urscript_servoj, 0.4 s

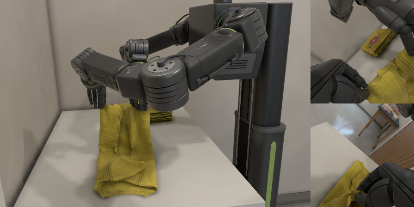R joints 66 31 -80 129 67 -71 11, 329 23 184, -1 -12 -99, 10 99 -12, 0, tips 13 37 102, 16 50 106, 3 49 105, -11 42 103, -23 43 92. L joints 66 34 -72 97 -78 62 135, 469 10 193, -2 -14 -99, 13 98 -14, 0, tips 14 -39 102, 16 -50 106, 3 -46 104, -10 -43 103, -23 -44 92. Torso joints 756. Base. Camera 442 948 464, -16 -95 -28, -99 17 -2
servoj([1.1579, 0.5367, -1.4008, 2.2462, 1.1680, -1.2349, 0.1838]) # right
rq_move(255) # right
set_thumb([0.013, 0.037, 0.102]) # right
set_index([0.016, 0.050, 0.106]) # right
set_middle([0.003, 0.049, 0.105]) # right
set_ring([-0.011, 0.042, 0.103]) # right
set_little([-0.023, 0.043, 0.092]) # right
servoj([1.1565, 0.6003, -1.2626, 1.6924, -1.3689, 1.0765, 2.3480]) # left
rq_move(255) # left
set_thumb([0.014, -0.039, 0.102]) # left
set_index([0.016, -0.050, 0.106]) # left
set_middle([0.003, -0.046, 0.104]) # left
set_ring([-0.010, -0.043, 0.103]) # left
set_little([-0.023, -0.044, 0.092]) # left
set_torso([0.756])
set_base([0.000, 0.000, 0.0000])

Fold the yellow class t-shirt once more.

servoj([1.2940, 0.3151, -1.5413, 2.0740, 1.1751, -1.2002, 0.2915]) # right
set_thumb([0.018, 0.067, 0.083]) # right
set_index([0.017, 0.027, 0.095]) # right
set_middle([0.004, 0.037, 0.100]) # right
set_ring([-0.011, 0.043, 0.102]) # right
set_little([-0.023, 0.044, 0.092]) # right
servoj([1.0834, 0.7463, -1.1946, 1.6897, -1.2492, 1.0995, 2.1651]) # left
set_thumb([0.015, -0.054, 0.094]) # left
set_index([0.017, -0.035, 0.100]) # left
set_middle([0.004, -0.043, 0.103]) # left
